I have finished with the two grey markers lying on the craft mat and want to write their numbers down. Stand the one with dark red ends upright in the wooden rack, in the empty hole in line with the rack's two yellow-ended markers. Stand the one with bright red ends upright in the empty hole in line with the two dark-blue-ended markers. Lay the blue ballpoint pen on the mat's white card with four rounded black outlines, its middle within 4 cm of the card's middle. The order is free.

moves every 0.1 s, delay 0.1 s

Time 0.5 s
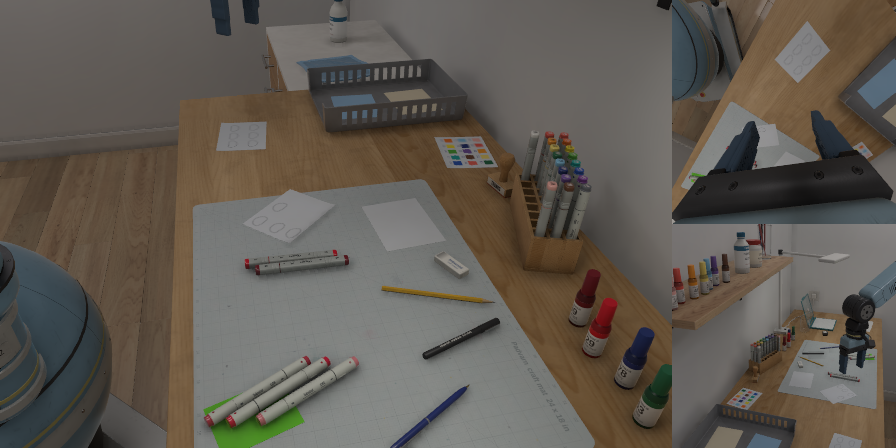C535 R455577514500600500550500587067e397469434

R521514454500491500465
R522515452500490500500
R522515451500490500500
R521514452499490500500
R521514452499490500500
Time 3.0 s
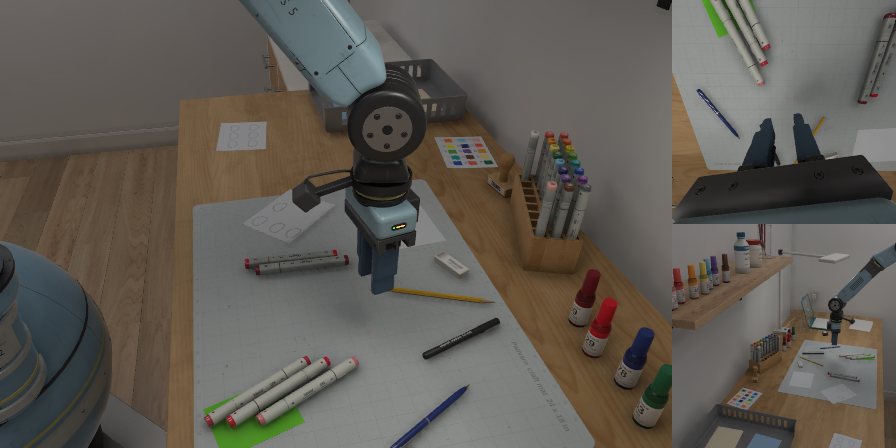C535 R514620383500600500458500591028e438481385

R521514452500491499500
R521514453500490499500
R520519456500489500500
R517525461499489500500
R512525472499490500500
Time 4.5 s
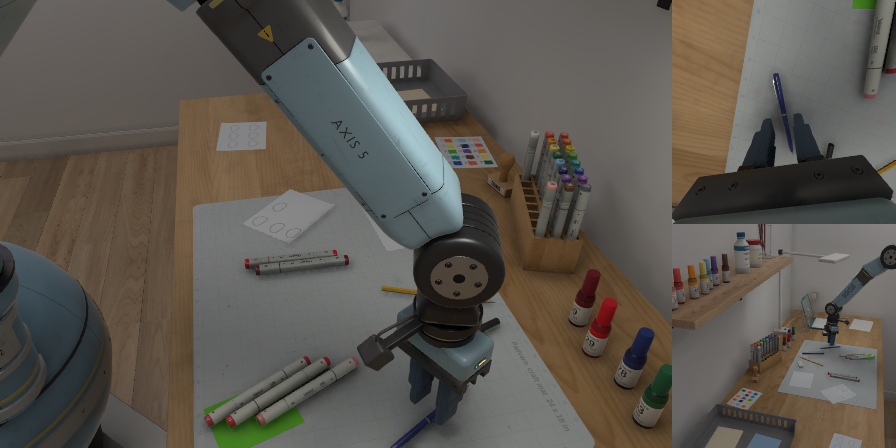C535 R527638354500600500435500576028e452497365

R499498500
R499498500
hold
R500500501
R500506501
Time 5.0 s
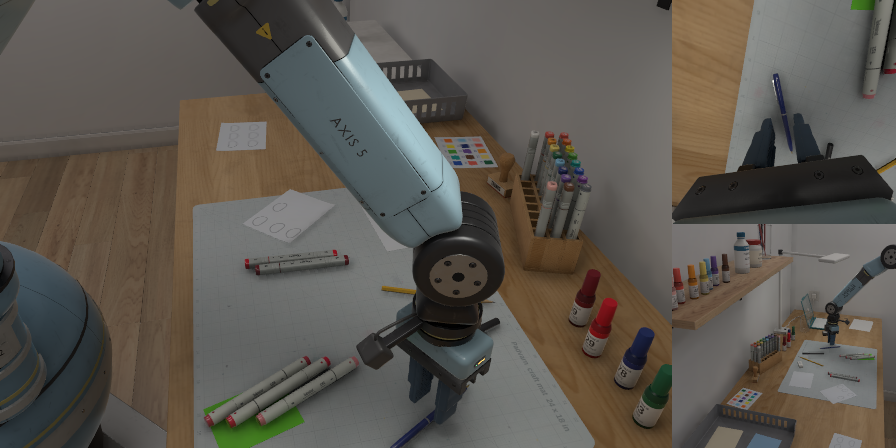C535 R527637354500600500435500576028e452497365

R500512502
R500515501
R500513500
R500507500
hold
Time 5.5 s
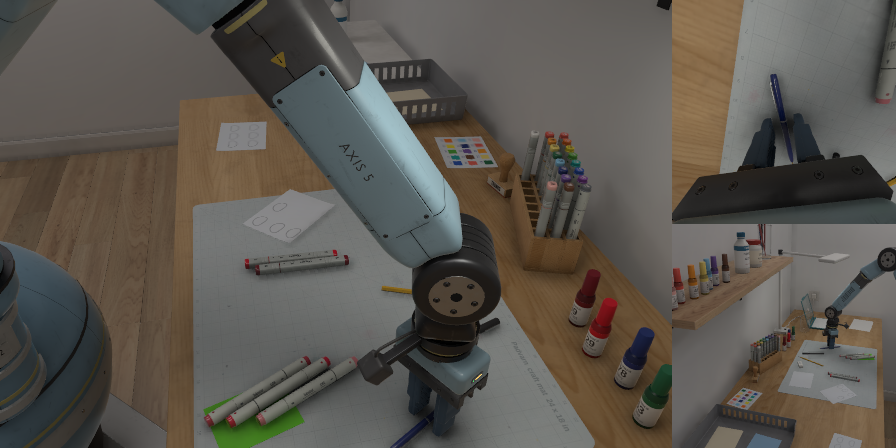C535 R528644354500600500435500576028e455501364

hold
R499498500500500500472
hold
hold
hold
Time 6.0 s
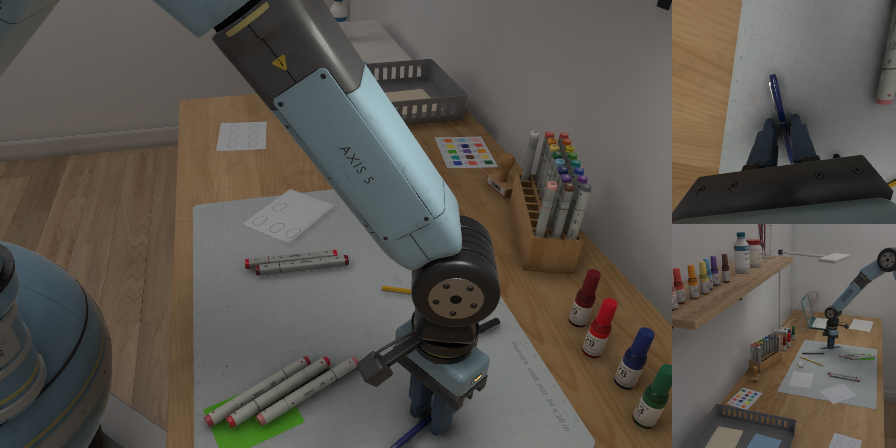C535 R527644354500600500435500576013e455501364

hold
hold
hold
R500493500
R500483500
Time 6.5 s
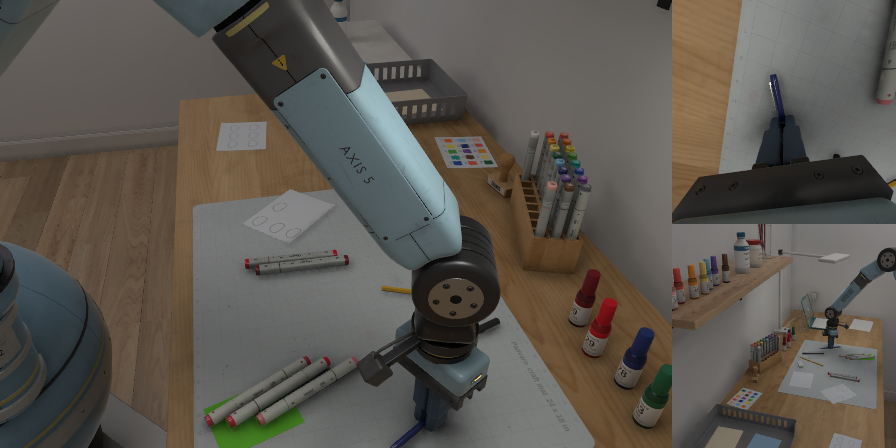C535 R528644354500600500435500576008e455501364

R497471506
R493463515500501500500
R486468528500503500500
R481481540500504500500
R478492548500505501500e489484532
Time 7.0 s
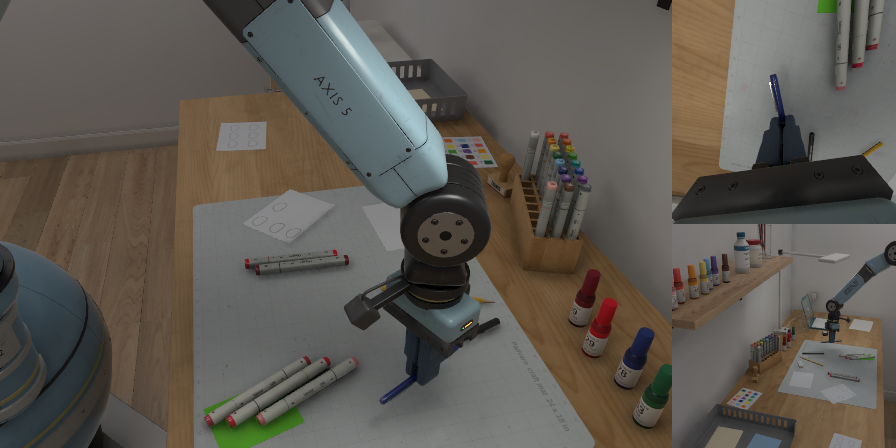C535 R522630365500600500438500578008e446490372

R477496549500505501500
R477498550500505500500
R476499550500505500500
R476499550500505500500
R477498549500505500500
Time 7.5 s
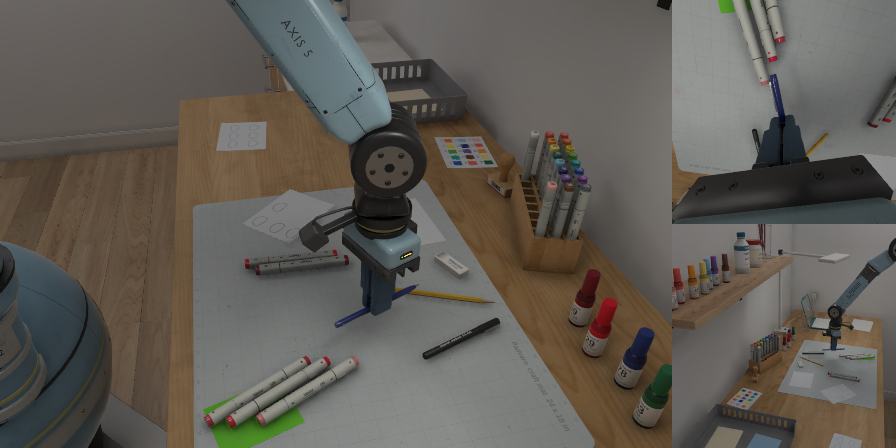C535 R510629392500600500446500584008e441483389

R477498549500505500500
R476499549501505500500
R476499549501505500500
R477498550500505500500
R477498550500505501500
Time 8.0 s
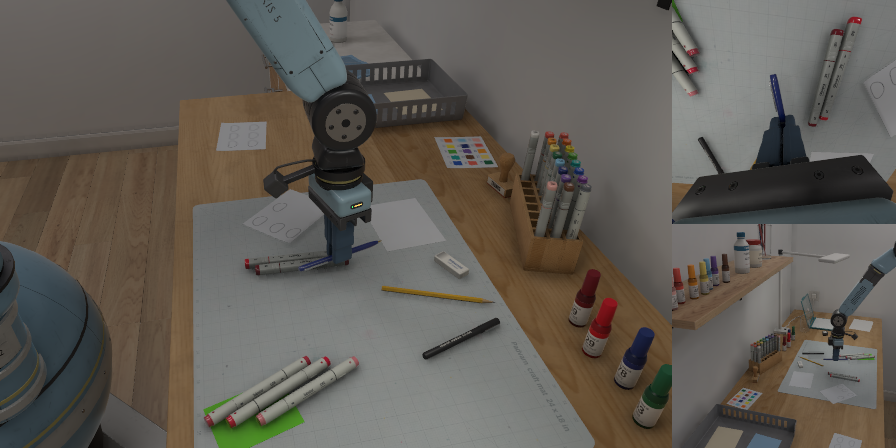C535 R498629419500600500454500589008e435480404

R477498549500505501500
R477499549500505500500
R477499550500505500500
R477499549500505500500
R477499549501505500500
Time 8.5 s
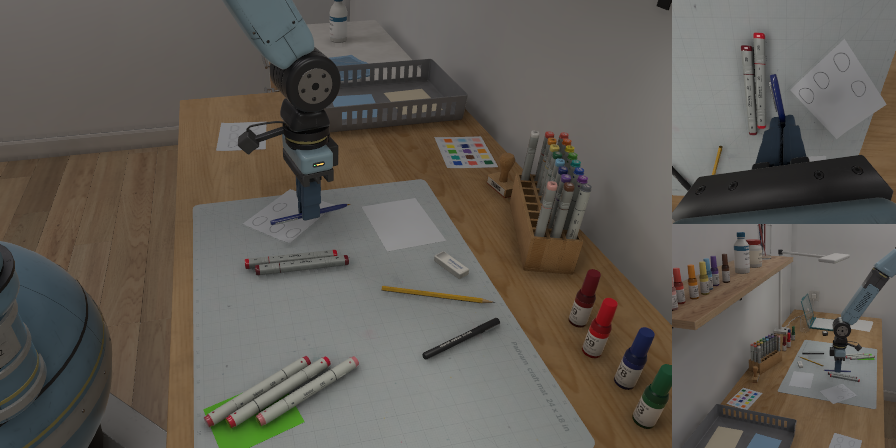C535 R486629445500600499463500593008e429479419

R479505544501504500500
R482515537500504500500
R487524526
R493529514500501500500
R498525504
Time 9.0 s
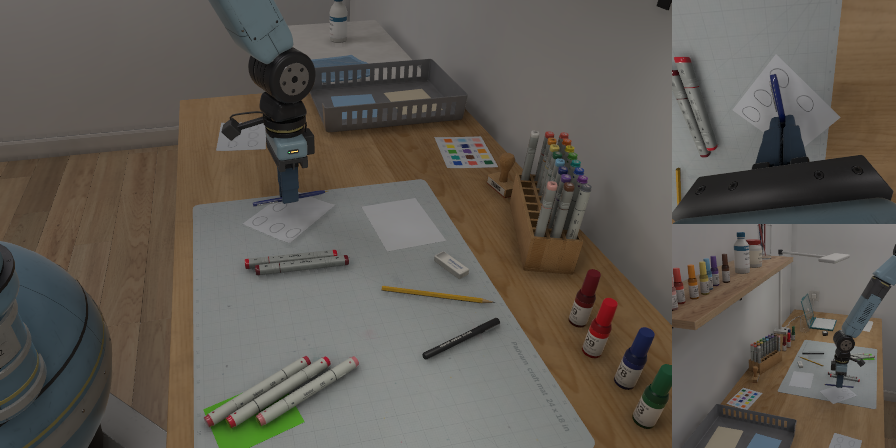C535 R478637462500600499468500595008e429482430

R499517501
R499508500
R500503500
hold
hold
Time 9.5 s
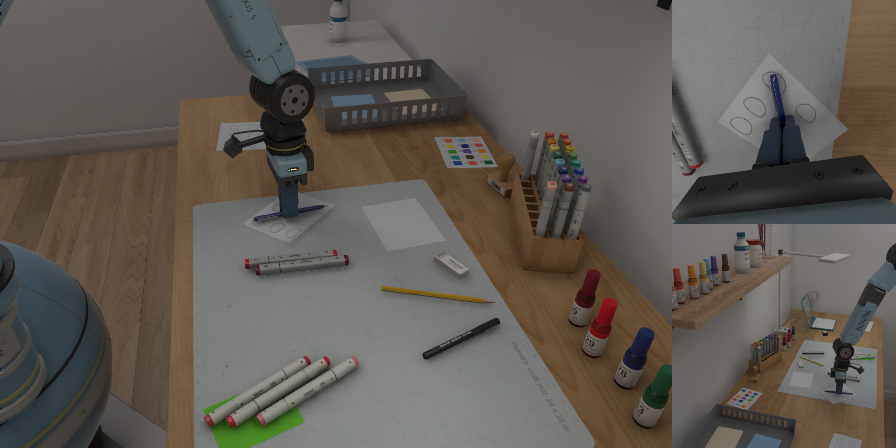C535 R478644462500600500468500595008e434487434

R499498500500500500521
hold
hold
hold
hold
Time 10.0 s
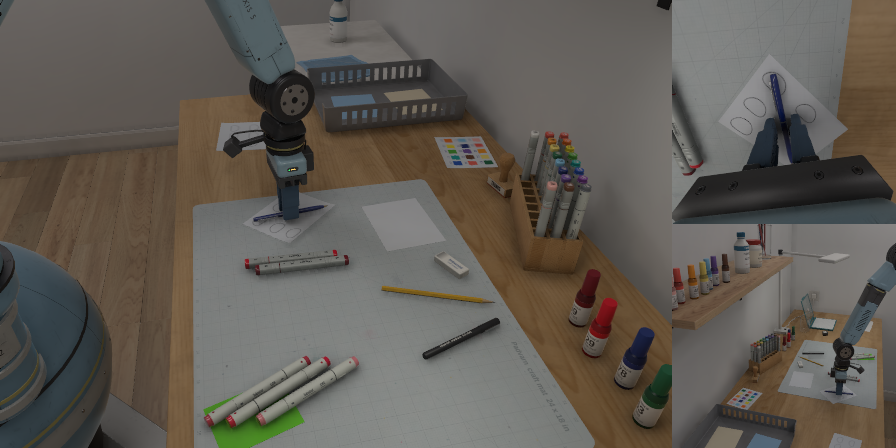C535 R478644462500600500468500595029e434487434

hold
hold
hold
R500489500
R501478498
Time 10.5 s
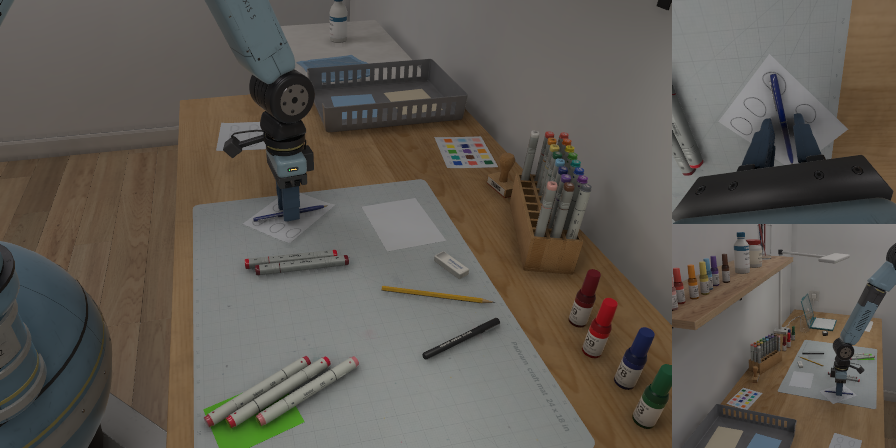C535 R478644462500600500468500595029e434487434

R508469489500502500500e484484486
R517468478500503500500
R526476467500504500500
R532488460500505500500
R534495456500506500500
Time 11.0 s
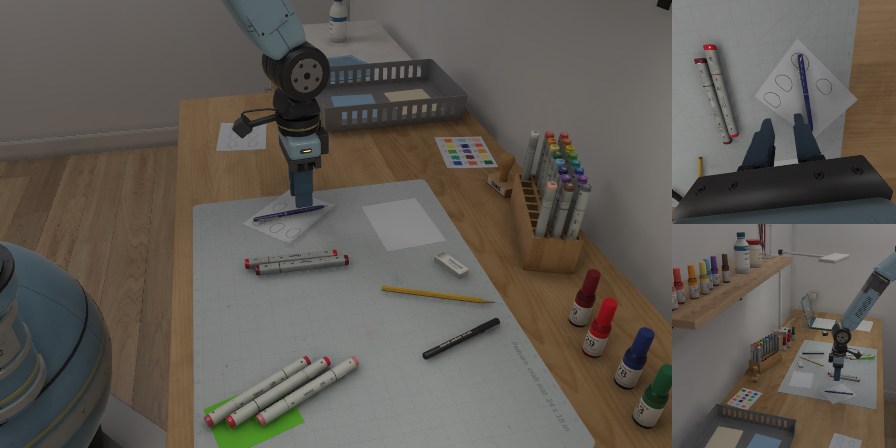C535 R486630451500600500473500596029e428480425

R533497456500506500500
R531504459500505500500
R527512465500504499500
R519517476500503499500
R510517487
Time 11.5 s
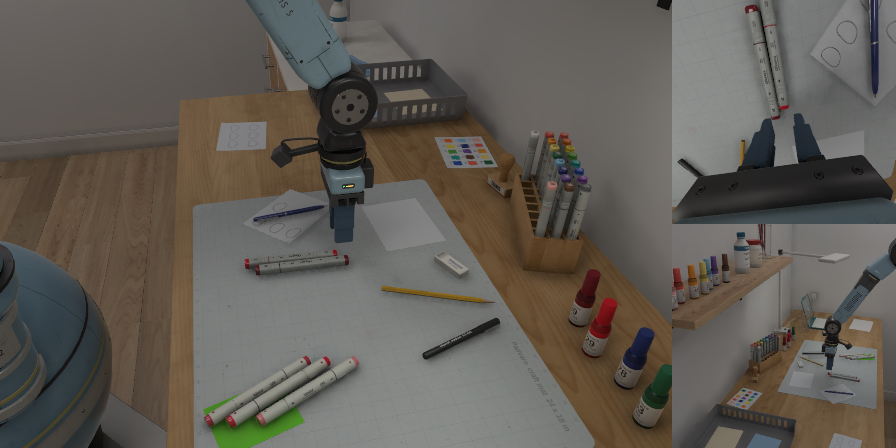C535 R503634429500600501482499598029e440485413

R503510496
R501502500
R499499501
hold
hold
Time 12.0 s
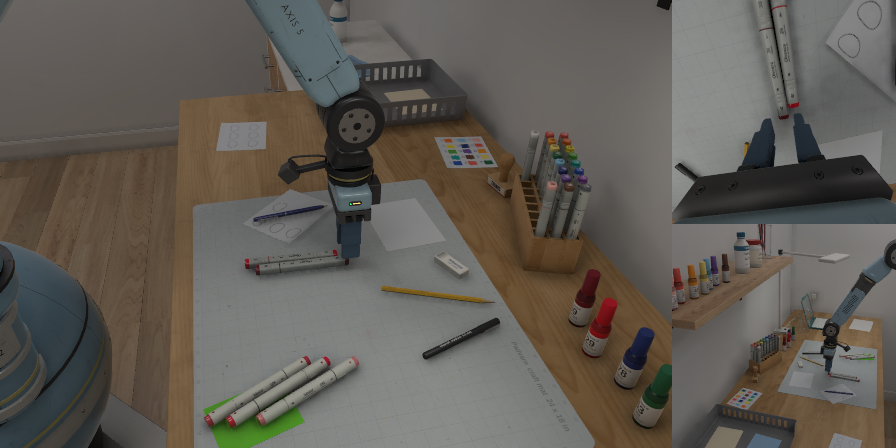C535 R504637428500600500482500598029e443487413

hold
R500505500
R501512499500501500500
R501516499
R500513500
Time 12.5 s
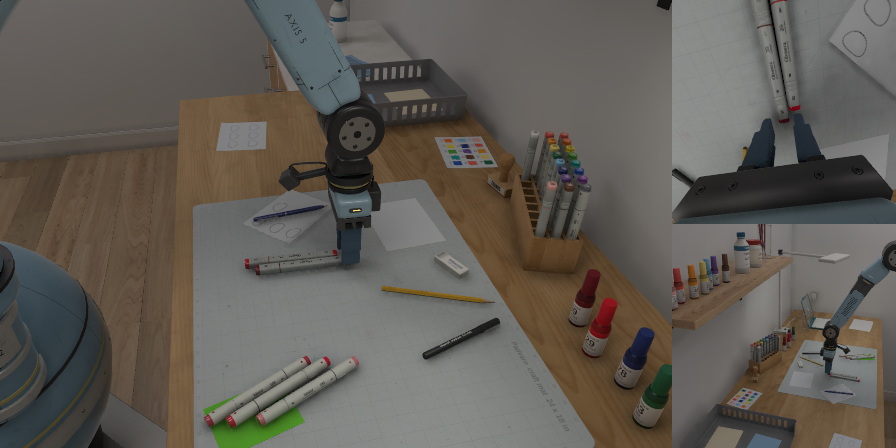C535 R504642428500600500483500599029e446490414

R499508501
hold
hold
R500498500
hold
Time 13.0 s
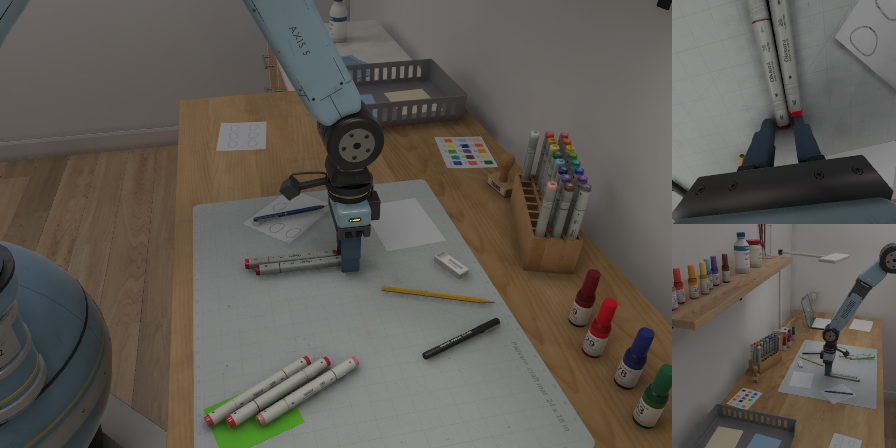C535 R504644428500600500483500599029e447491414

hold
R500498500500500500472
hold
hold
hold
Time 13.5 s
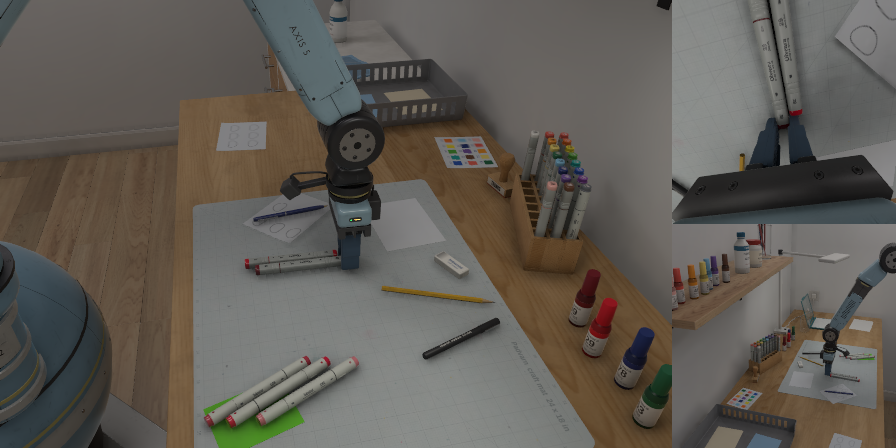C535 R504644428500600500483500599016e447491414

hold
hold
R500494500500500499500
R500486501500500497500
R502474501501500493500
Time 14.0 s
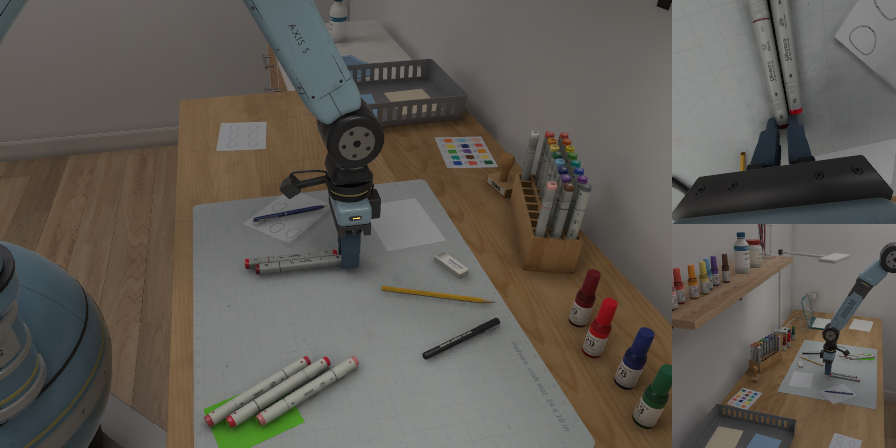C535 R504643428501600500483500599015e447490414

R505463502501500489500
R510458503502501486500
R516460506501501485500
R521467507501502484500
R525473510501502484500
